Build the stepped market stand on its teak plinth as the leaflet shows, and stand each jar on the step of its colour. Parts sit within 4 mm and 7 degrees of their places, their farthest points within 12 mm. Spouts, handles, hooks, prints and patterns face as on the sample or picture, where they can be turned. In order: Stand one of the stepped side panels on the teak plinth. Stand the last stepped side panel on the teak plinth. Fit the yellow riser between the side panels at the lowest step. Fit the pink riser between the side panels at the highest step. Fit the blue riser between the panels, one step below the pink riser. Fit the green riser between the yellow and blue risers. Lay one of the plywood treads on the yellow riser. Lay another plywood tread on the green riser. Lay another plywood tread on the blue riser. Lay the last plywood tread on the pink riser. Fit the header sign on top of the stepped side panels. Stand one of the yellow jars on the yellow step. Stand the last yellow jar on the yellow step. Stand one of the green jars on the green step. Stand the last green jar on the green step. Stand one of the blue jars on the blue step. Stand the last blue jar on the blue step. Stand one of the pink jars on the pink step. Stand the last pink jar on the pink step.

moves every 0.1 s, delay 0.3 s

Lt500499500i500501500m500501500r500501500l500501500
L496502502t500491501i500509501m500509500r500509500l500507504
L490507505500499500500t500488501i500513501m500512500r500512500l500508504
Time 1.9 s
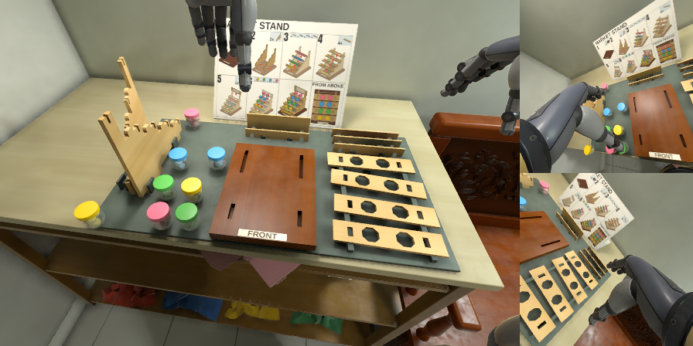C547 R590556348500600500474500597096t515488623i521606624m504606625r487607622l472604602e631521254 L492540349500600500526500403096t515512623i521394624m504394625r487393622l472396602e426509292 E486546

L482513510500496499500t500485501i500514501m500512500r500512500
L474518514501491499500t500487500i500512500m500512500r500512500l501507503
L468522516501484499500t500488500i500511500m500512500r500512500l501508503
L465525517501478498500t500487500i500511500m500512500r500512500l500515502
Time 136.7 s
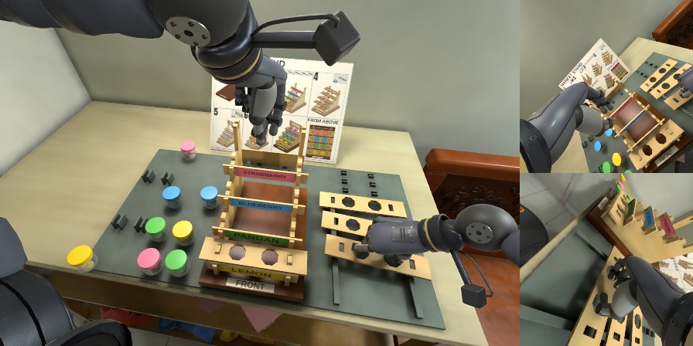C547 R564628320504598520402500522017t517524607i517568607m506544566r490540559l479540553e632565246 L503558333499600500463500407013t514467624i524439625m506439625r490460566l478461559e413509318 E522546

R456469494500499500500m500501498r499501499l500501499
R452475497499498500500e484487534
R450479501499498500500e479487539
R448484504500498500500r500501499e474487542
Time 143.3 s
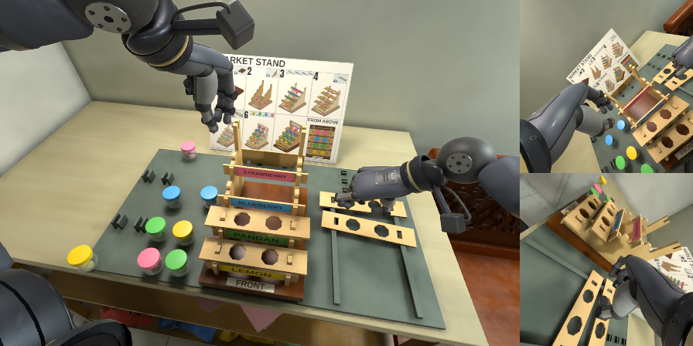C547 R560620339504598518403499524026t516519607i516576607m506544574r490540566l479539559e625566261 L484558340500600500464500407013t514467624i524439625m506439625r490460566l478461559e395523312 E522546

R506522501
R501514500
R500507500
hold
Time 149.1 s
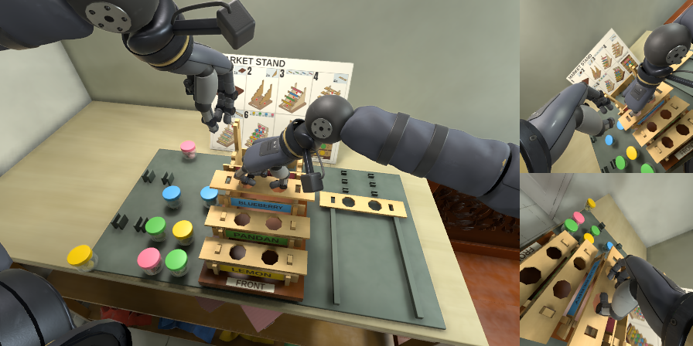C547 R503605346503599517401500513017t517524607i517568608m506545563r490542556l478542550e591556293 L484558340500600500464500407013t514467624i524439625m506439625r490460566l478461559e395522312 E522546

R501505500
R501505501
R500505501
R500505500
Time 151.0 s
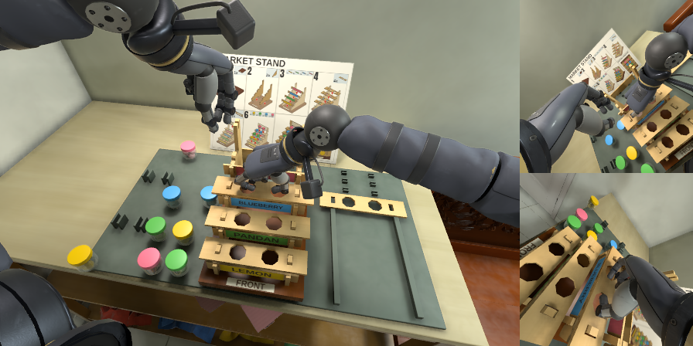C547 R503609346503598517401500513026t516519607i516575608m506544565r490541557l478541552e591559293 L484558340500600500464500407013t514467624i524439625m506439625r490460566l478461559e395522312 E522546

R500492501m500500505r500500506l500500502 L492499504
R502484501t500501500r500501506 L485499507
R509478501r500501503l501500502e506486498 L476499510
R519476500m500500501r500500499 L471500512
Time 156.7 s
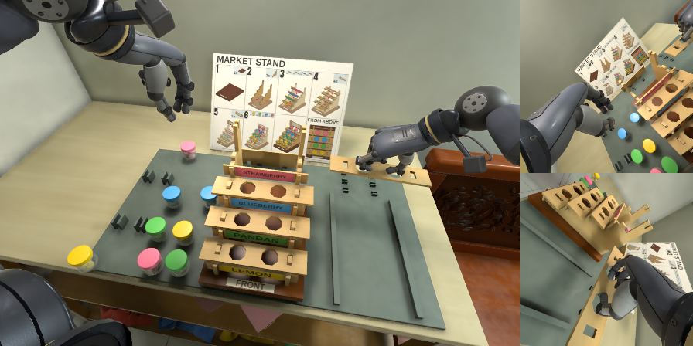C547 R568598358503598519401500516018t517524607i517568607m506545563r490542556l478542551e616559275 L466558348500600500464500407013t514467624i524439625m506439625r490460566l478461559e383537303 E522546

R463464488
R457469490500500501500
R453476494
R450481497500499501500e481485516
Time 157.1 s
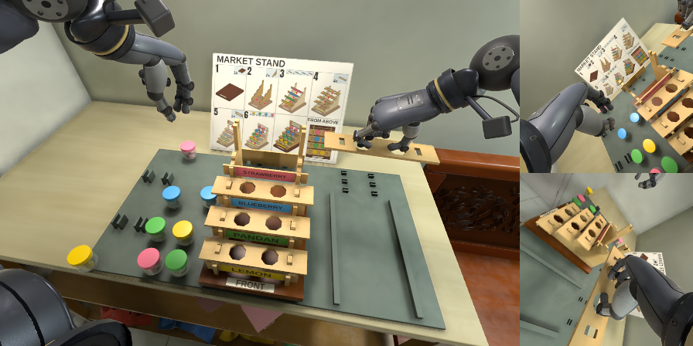C547 R555581354503598520401500516018t517524607i517568607m506545563r490543556l478542551e615550276 L466558348500600500464500407013t514467624i524439625m506439625r490460566l478461559e383537303 E522546

R448487500500499500500e476485519
R447492503e471487521
R447498507
R449503510500499500500
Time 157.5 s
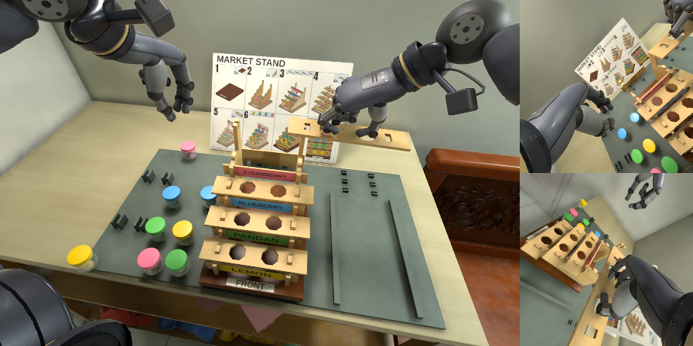C547 R536574352502598520401499515018t517524607i517568607m506545563r490543556l478542551e607544282 L466558348500600500464500407013t514467624i524439625m506439625r490460566l478461559e383537303 E522546

R452510513
R458517513500500500500
R470524510e476507512
R482529507
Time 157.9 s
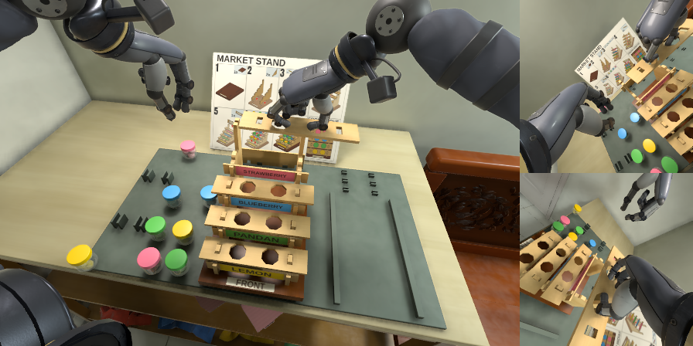C547 R514574356502598519401500514018t517524607i517568607m506545563r490543556l478542551e592542292 L466558348500600500464500407013t514467624i524439625m506439625r490460566l478461559e383536303 E522546

R493531503
R499531500500500500500
R501525500
R500517500
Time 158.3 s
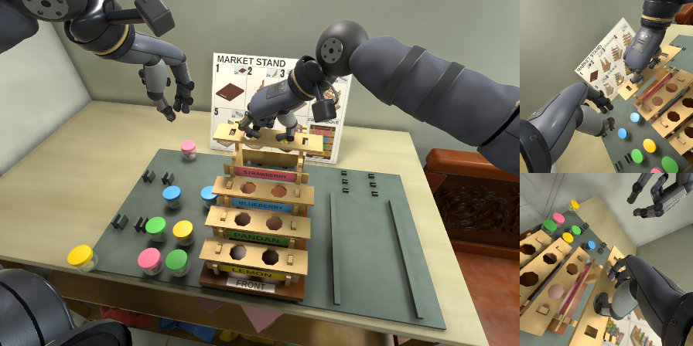C547 R505587359503598519401500514018t517524607i517568607m506545563r490543556l478542551e585547296 L466558348500600500464500407013t514467624i524439625m506439625r490460566l478461559e383537303 E522546

R500508499
R500502499
hold
hold
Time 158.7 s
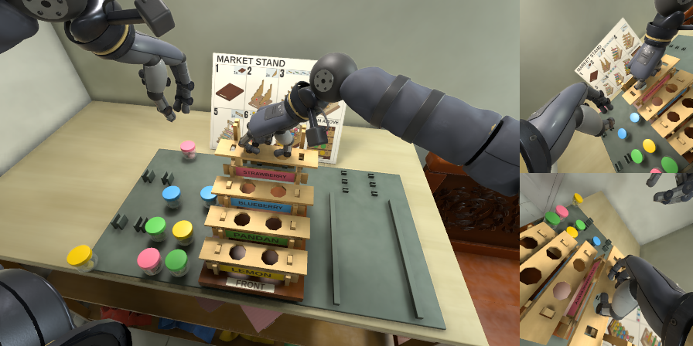C547 R505595359503598519401500514018t517524607i517568607m506545563r490543556l478542551e585552296 L466558348500600500464500407013t514467624i524439625m506439625r490460566l478461559e383537303 E522546

R500501501
R500503502498499498500
R500504503497499498500
R500504502
R500505502
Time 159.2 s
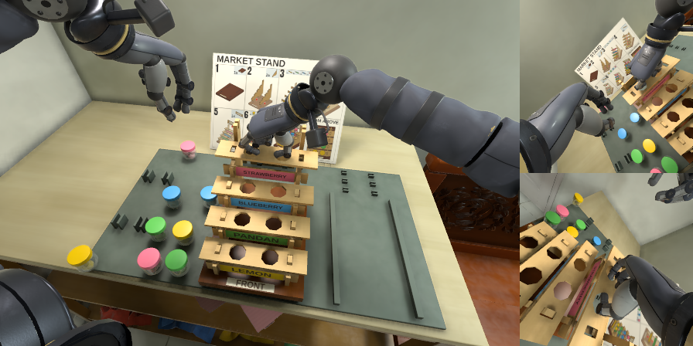C547 R505595360504598518401501514018t517524607i517568607m506545563r490543556l478542551e584552296 L466558348500600500464500407013t514467624i524439625m506439625r490460566l478461559e383537303 E522546

R501506501
R501505501
R500505500
R499505500
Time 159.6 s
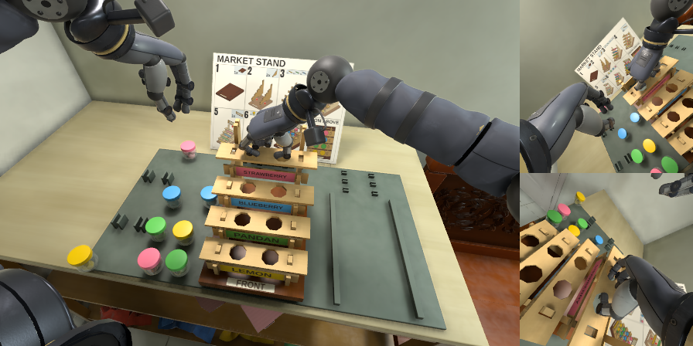C547 R505598361504599516401502513018t517524607i517568607m506545563r490543556l478542551e582553296 L466558348500600500464500407013t514467624i524439625m506439625r490460566l478461559e383537303 E522546

R500505500
R500504500
hold
hold
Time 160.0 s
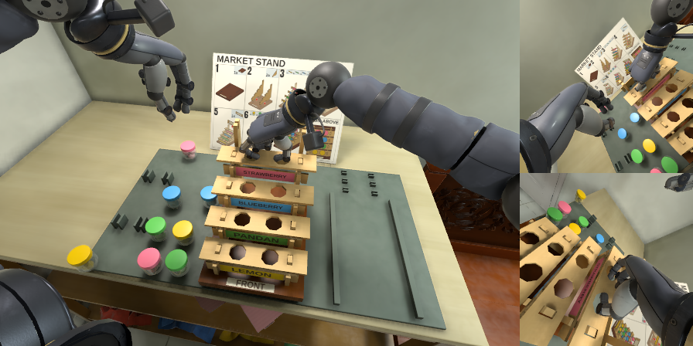C547 R505600361504599516401502514018t517524607i517568607m506545563r490543556l478542551e582555296 L466558348500600500464500407013t514467624i524439625m506439625r490460566l478461559e383537303 E522546

hold
R500500500t500503499i501496499
R501499500t501500500i500499500
Rt500498500i500501500
Rt499497500i499503500
R500500500t499495501i499504500
Rt499495500i499505500m500499503r500499502l500499501
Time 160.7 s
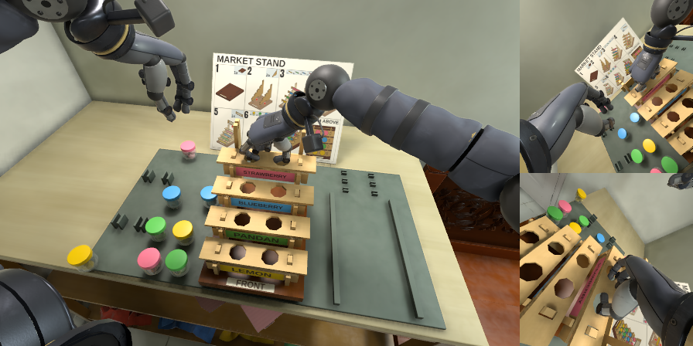C547 R505600361504599516401502514019t517523607i517569608m506545563r490543556l478542551e582555296 L466558348500600500464500407013t514467624i524439625m506439625r490460566l478461559e383537303 E522546

Rt500498500m500499507r500496503l500500503
Rm500498507r500499505l500499504
R500498500i500501500m500500506r500499503 L501499500
R500492500m500500505r500501505l501498504e501492500 L505494502499499500500
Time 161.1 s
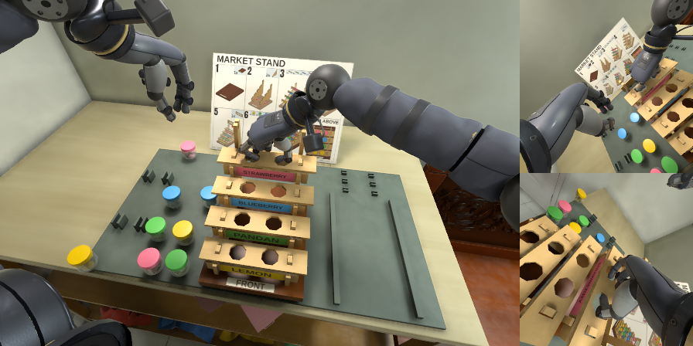C547 R505600361504599516401502514026t516518607i516574608m506544564r490542557l478541552e582555296 L466558348500600500464500407013t514467624i524439625m506439625r490460566l478461559e383537303 E522546

R502485499 L511488505499498500500
R509479494500501500500r500501503l501499503 L519483509497492501500e520470515
R518476487499502500500r500500502 L525482514495486501500e531460519
R531478483498506501500l500500502 L528484519492479501500
